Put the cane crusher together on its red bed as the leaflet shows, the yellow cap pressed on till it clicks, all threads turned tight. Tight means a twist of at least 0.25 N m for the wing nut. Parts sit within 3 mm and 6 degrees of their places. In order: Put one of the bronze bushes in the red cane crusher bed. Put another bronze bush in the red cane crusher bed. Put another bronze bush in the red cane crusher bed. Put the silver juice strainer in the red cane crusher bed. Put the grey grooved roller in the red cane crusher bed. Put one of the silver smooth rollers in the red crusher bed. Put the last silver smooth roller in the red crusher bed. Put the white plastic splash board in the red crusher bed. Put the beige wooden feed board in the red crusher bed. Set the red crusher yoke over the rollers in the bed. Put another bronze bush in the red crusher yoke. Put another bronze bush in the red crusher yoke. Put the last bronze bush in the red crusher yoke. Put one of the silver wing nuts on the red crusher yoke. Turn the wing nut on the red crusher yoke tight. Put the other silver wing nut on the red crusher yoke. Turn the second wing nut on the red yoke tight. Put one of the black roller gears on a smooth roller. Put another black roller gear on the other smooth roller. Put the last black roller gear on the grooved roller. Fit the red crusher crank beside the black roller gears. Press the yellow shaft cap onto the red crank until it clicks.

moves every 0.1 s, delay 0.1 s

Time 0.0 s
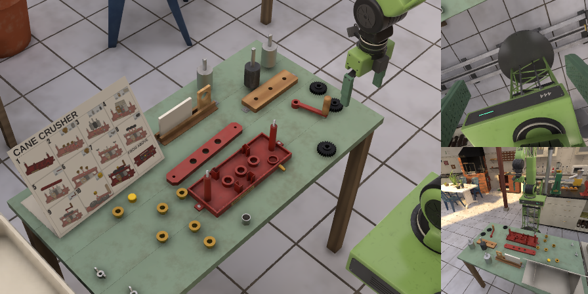C548 R588763525500600500579500562104e632610467

hold
R500502500
R500508500e500508500
R500516500e501517499
R500522500e500522501
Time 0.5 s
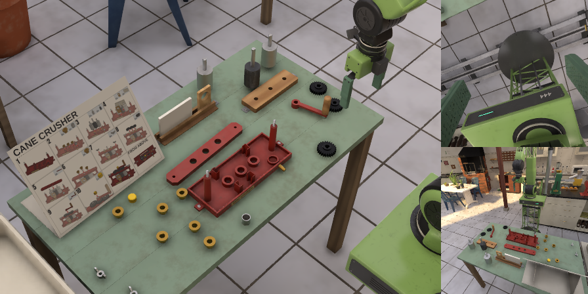C548 R588766525500600500579500561104e632611468

R500525500e497521504
R500525500e497521504
R500521500e500521500
R500519500e501521499
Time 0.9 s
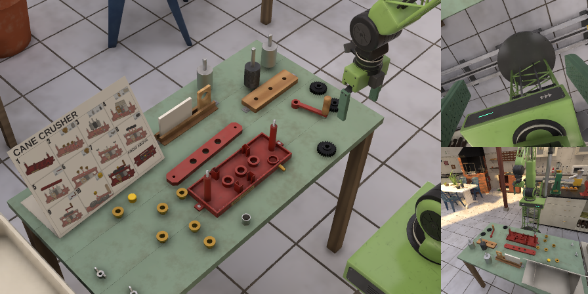C548 R588776525500600500579500561104e631621469

R500520500e501520499
R500521500e500521500
R500519500e501521499
R500515500e504520495
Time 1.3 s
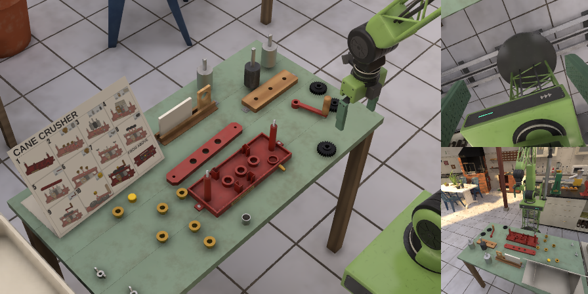C548 R588786525500600500579500561104e631632468

Re504513495
R500501500
hold
hold
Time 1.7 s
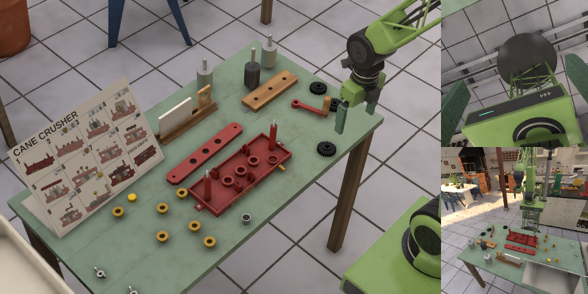C548 R588788525500600500579500561104e632635467

hold
hold
B500496505
B500486516
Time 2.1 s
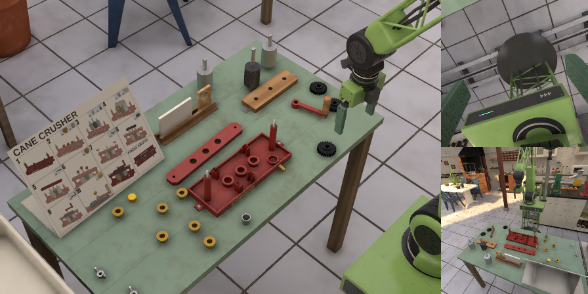C548 R588788525500600500579500562104e632635467

B500474530
B500463542
B498453553
B495445562
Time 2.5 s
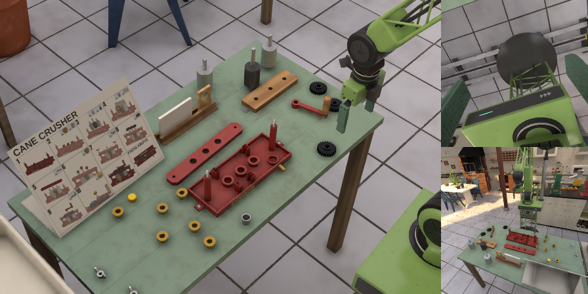C548 R589788528501600500571500571104e641635476

B493440568
B490438571
B486438571
B483441569
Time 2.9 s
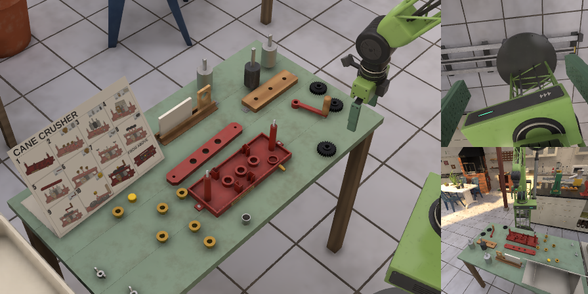C548 R595788531501600500556500583104e652635487

B482446564
B482454557
B483463548
B486473536
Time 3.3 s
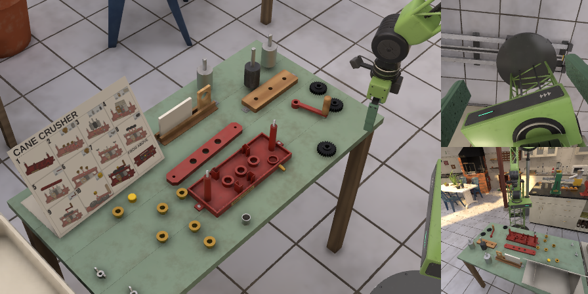C548 R603788532501600500540500592104e668635500

B490483523
B496493510
hold
hold
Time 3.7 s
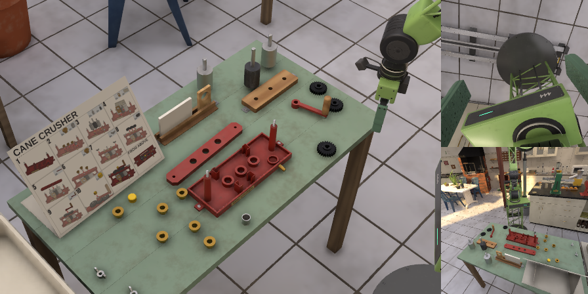C548 R605788531500600500535500594104e674635505

hold
hold
hold
hold
R493500497500500500460
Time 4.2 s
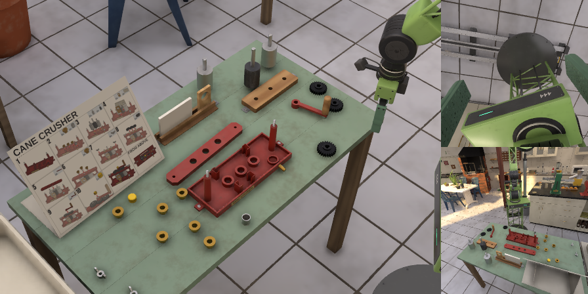C548 R605788531500600500535500594104e674635505

R484502494500500500460
R471511489500499500460
R462519486500499500467
R457525484500499500500
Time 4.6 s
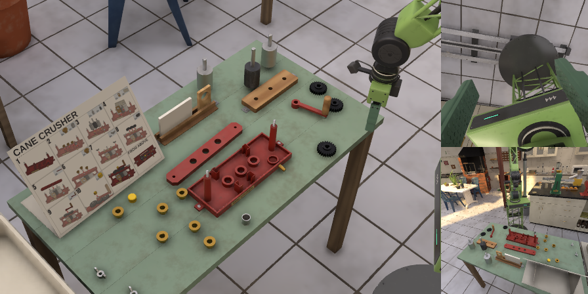C548 R599790528500600500534500594075e667636507

R457527484
R457528484500499501500
R456529484
R458528483499498501500
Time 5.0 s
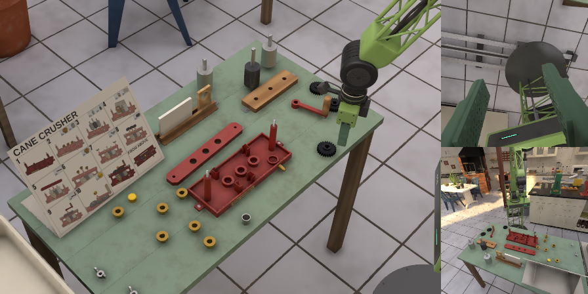C548 R580801521501600501533499594056e641640509

R457528484
R457529484
R456529484500499501500
R457528484
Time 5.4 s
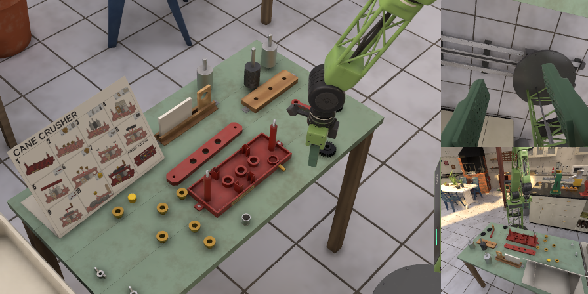C548 R562813514501600500531500595056e616649508

R458528484500499500500
R457529484
R456529484500499501500
R457528484
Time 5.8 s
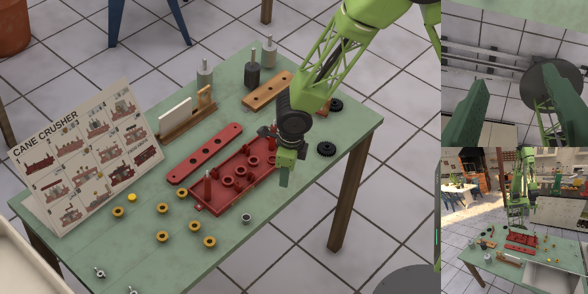C548 R543826507501600500530499595056e595660505

R458528484500499501500
R457529484500498501500
R457529484
R457528484
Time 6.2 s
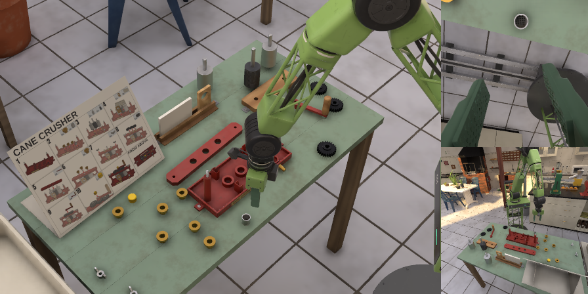C548 R525838499501600501528499596056e577672500

R457528484499499501500
R458529484
R460528485500499501500
R467524487
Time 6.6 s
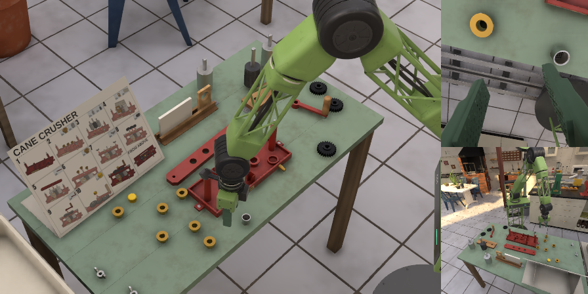C548 R506851492500600500527500596056e561686495

R476518491
R488509496
R496502499
hold
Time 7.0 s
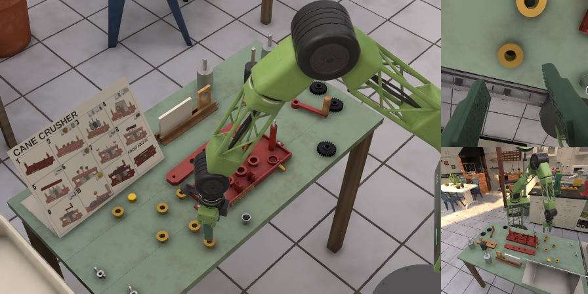C548 R495859488500600500527500596056e553695492

R500500500500499500500
hold
hold
R502507499
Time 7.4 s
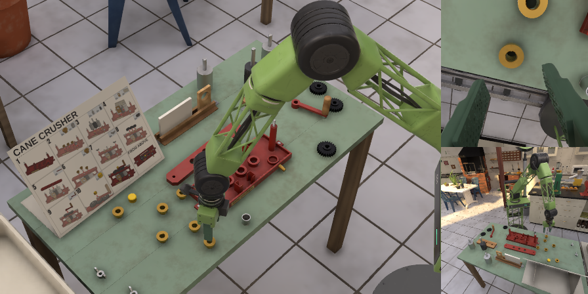C548 R495859488500600500526500597056e553695492

R503515497
R502518497
R502514498
R501508499
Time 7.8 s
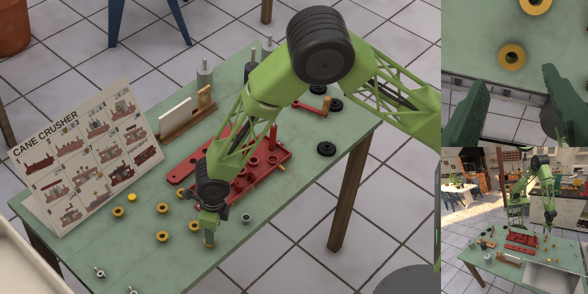C548 R496864487500600500526500597056e550698491

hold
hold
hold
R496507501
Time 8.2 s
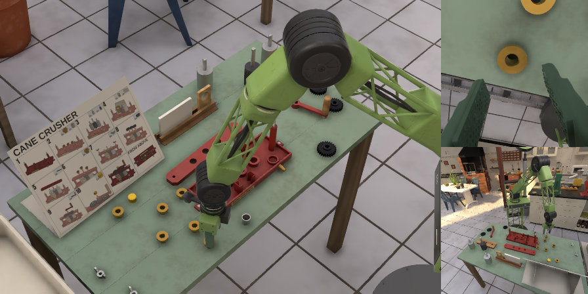C548 R497866487500600500526500597056e549700491

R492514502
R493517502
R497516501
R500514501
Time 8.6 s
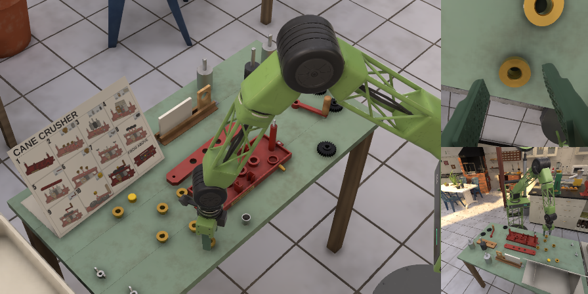C548 R494871487500600500526500597056e546704491

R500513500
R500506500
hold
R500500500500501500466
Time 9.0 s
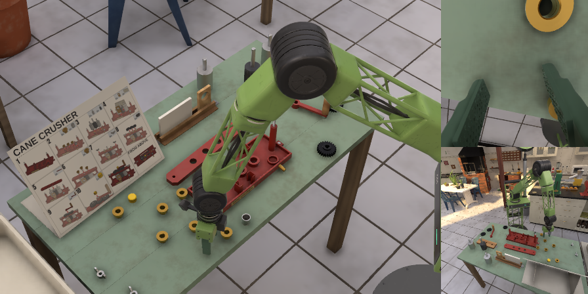C548 R494876487500600500526500597056e543708491

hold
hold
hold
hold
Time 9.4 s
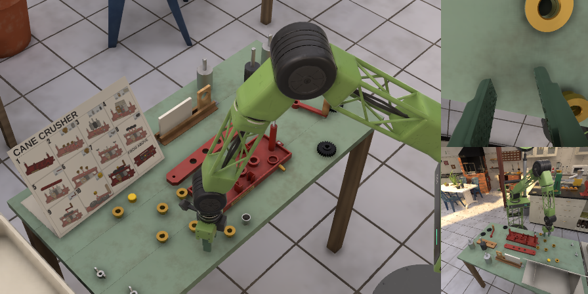C548 R494876487500600500527500596033e543708491

hold
hold
hold
R501492501500499500534
R504484502
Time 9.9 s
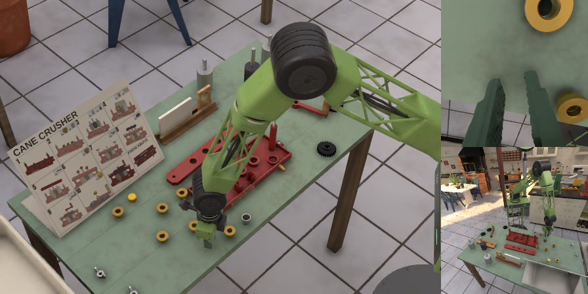C548 R494876487500600500526500596022e543708491

R510480505500497500500
R517482510500495500500
R526486515500492500500
R533490518500490500500
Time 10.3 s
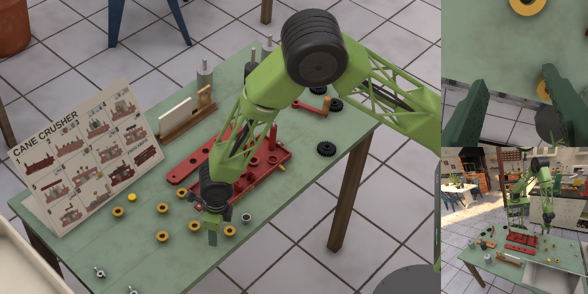C548 R500868491500600500520500598056e548701493

R529496516500491500500
R520500511500494499500
R510501505500497499500
hold
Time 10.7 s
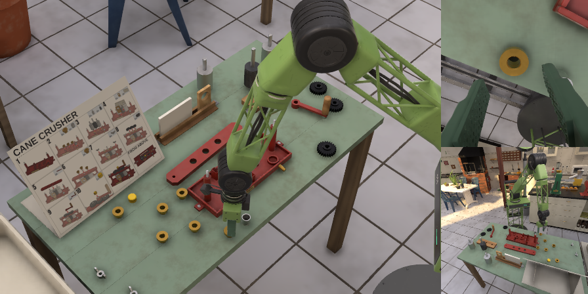C548 R510866497500600500509500600056e552695498

R501500500
hold
R500501500
R496507500
R492513501
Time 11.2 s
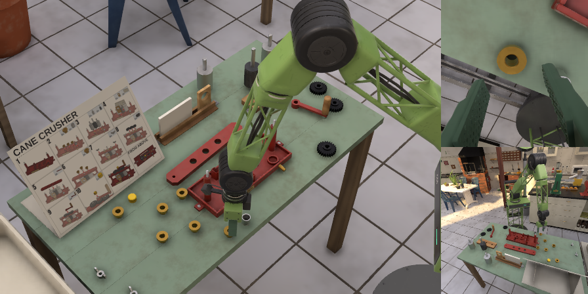C548 R511866497500600500509500600056e553695498

R493517501
R497516500
R499514500
R500512500
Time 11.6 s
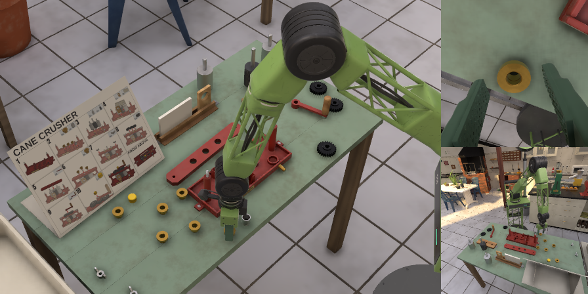C548 R508873497500600500509500600056e548701498

R500506500
hold
R500500500500500500466
hold
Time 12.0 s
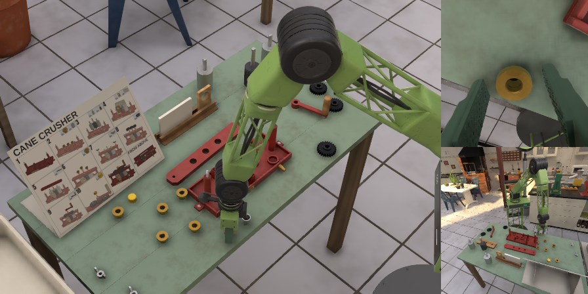C548 R508876497500600500509500600056e546703498

hold
hold
hold
hold
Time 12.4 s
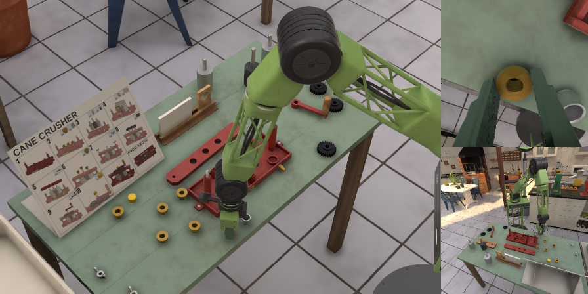C548 R508876497500600500509500600033e546703498

hold
hold
R500490501
R501480503
R502473511500501500500
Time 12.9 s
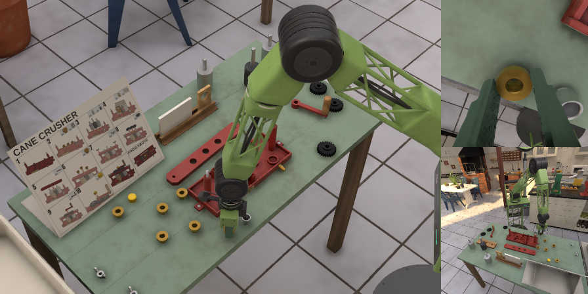C548 R509871497500600500509500600032e549700498

R503473520500502500500
R505474531500503500500
R507478540500503500500
R507483547500504500500
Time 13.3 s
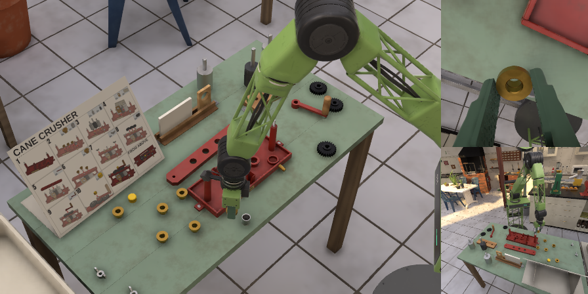C548 R510862508500600500512500599032e554693504

R509488550500504499500
R509491550500504500500
R508494551500504500500
R509497551501504500500
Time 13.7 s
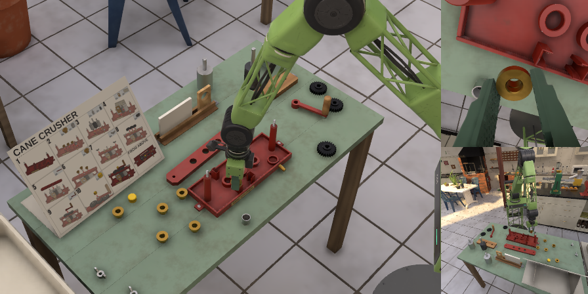C548 R513857529500600499518501598032e560688520

R508501549501504500500
R507507542500504500500
R505513533500503500500
R503516520
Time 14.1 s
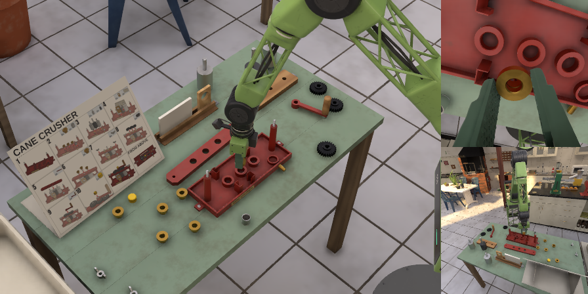C548 R517859551500600499524501597032e562690538

R502516509501501500500
R501511503
hold
hold
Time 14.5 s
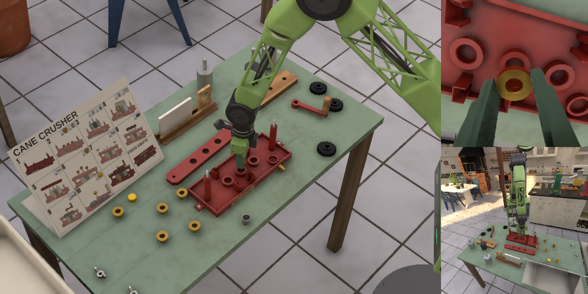C548 R517864553500600500525500597032e559694540

hold
hold
R500502500
R500504500
R500506500
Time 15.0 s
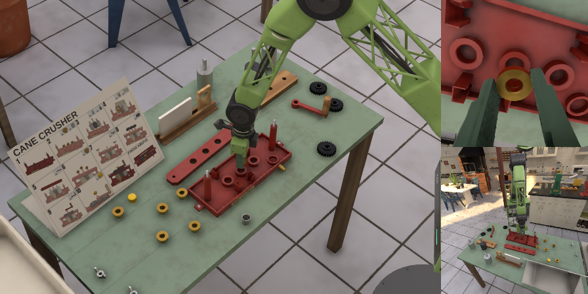C548 R517864553500600500525500597032e559694540

R500506500
R500506500
R501505500
R501505500
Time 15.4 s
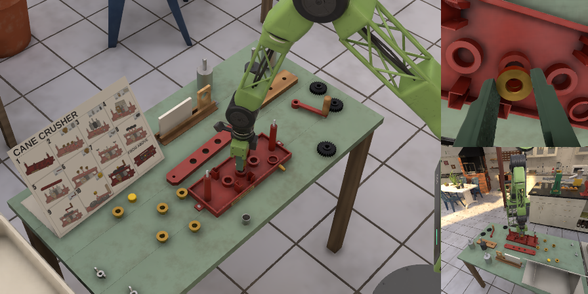C548 R517867553500600500525500597032e558696541

R500506500
R500506500
R500505500
R500505500
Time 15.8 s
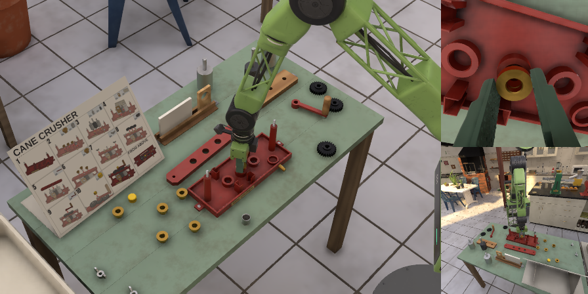C548 R517869553500600500525500597032e556698541

R500506500
R500505500
R500505500
R500505500
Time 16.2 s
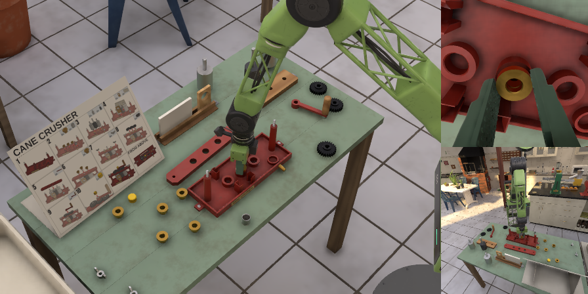C548 R517872553500600500525500597032e555700541

hold
hold
R500501500500500500510
hold
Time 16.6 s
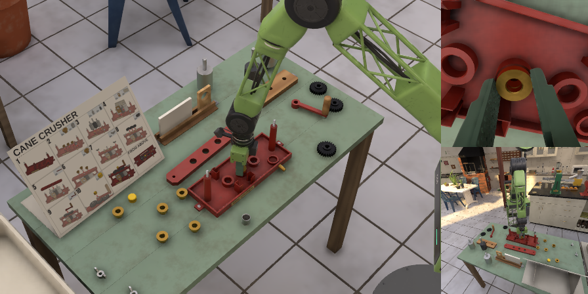C548 R517873553500600500525500597032e554701542

hold
hold
R500498500500500500513
R500490500
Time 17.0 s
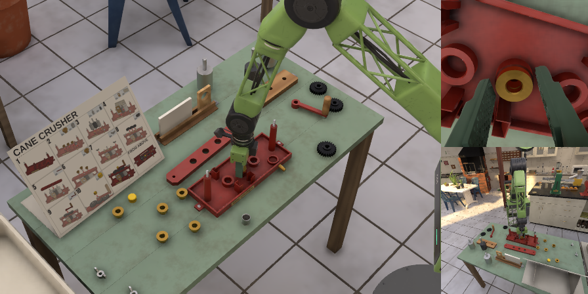C548 R517873553500600500525500597045e554701542

R500480500
R499466498
R495456495
R492453491
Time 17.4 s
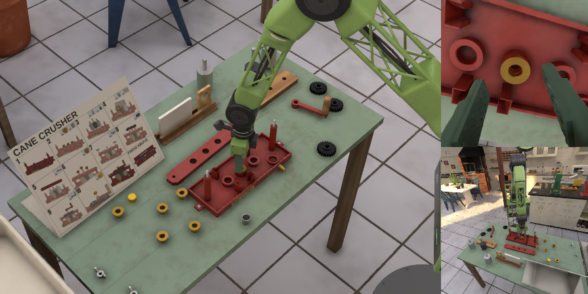C548 R517862553500600500525500597056e559694540

R489457488
R486464484
R482470480
R477477476
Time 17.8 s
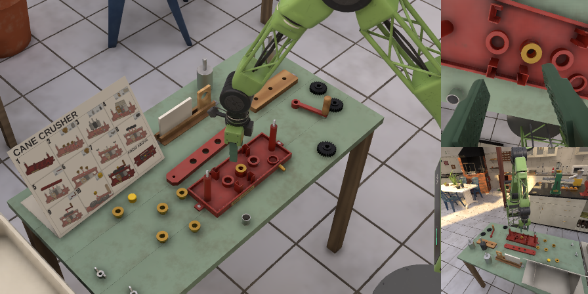C548 R512844547500600500525500597056e569683532

R474483472
R470489467
R467495464
R465499462
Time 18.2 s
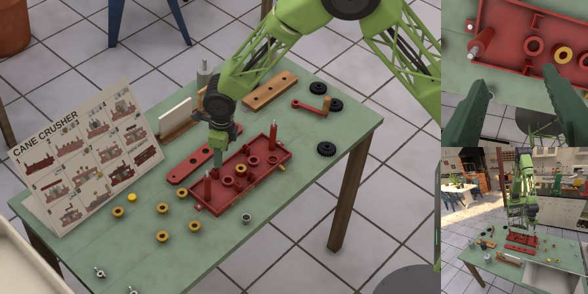C548 R498837531500600500525500597056e567682520

R464500460
R464501460
R465503461
R466505463
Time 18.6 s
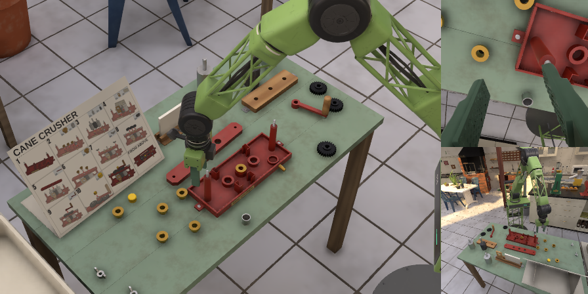C548 R484838516500600500525499597056e561686512

R468507464
R470512466
R473518470
R477525475
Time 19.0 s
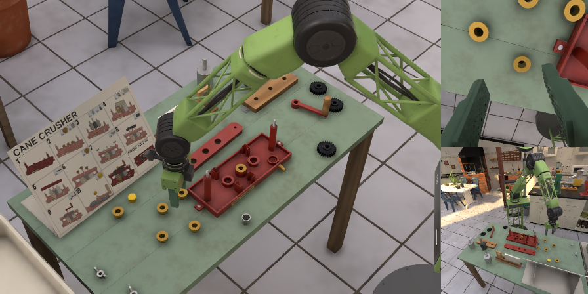C548 R471842500500600500525499597056e553695502

R481530480
R486536484
R490539489
R494537494
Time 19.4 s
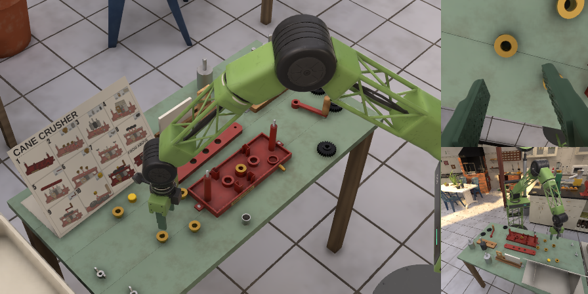C548 R464856492501600500525500597056e544707496

R497529497
R499516498
hold
R500500500
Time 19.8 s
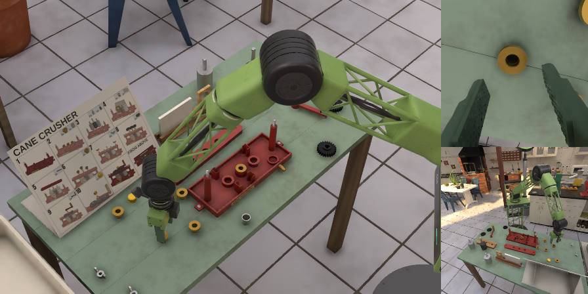C548 R462866491500600500525500597056e538715494

R500499501500501500500
hold
hold
R496507501
